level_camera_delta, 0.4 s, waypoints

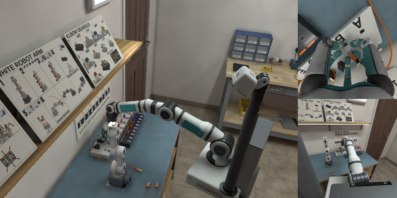R -224 1214 1379, -12 98 -14, -96 -8 28, 40, tips 0 -25 146, 25 -8 146, 15 22 147, -17 26 146, -24 -8 147. Base. Camera 1289, 3 53 85, 100 -5 0

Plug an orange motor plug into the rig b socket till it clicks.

R500500500500500500492t500508500i494503500m497494500r499500500l508503500 B500501500
